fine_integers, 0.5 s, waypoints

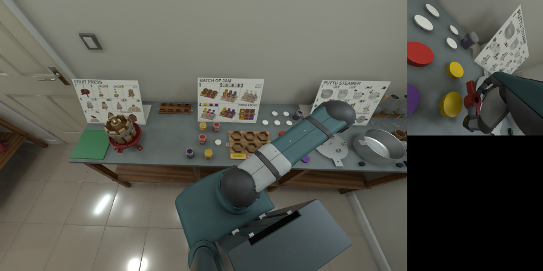R 149 -652 44, -22 -12 -97, 44 -90 1, 15, tips 17 26 107, 17 66 108, 6 44 63. Base. Head -25 58. Camera 2 143 891, 48 -22 -85, -42 -91 0
14855,-65173,4372,29749,6874,-3790,1480,1707,2558,10670,1732,6645,10787,648,4431,6345,0,0,0,-4286,10135

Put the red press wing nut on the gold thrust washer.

22206,-52944,6524,28923,9206,-3614,26,1717,3235,10400,1852,5646,10390,647,4505,6264,3,0,2,-4299,10129
